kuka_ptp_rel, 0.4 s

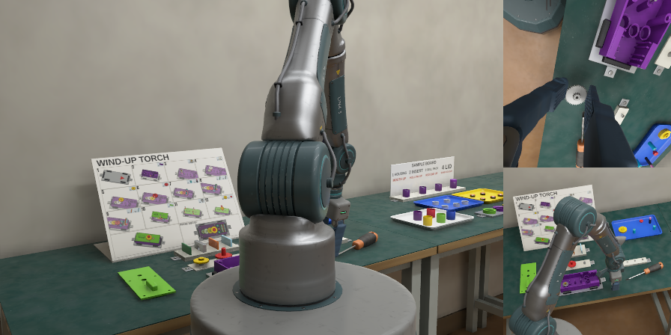R joints 59 34 123 35 18 6, 313 -393 850, 22 -4 -97, 97 -13 22, 32. Torso joints 181. Base. Camera -517 533 1245, 75 -64 -15, -65 -76 -2

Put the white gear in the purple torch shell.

PTP_REL {A1 -9.70, A2 -4.87, A3 3.04, A4 -23.62, A5 0.54, A6 47.03}
GRIP(26.6)
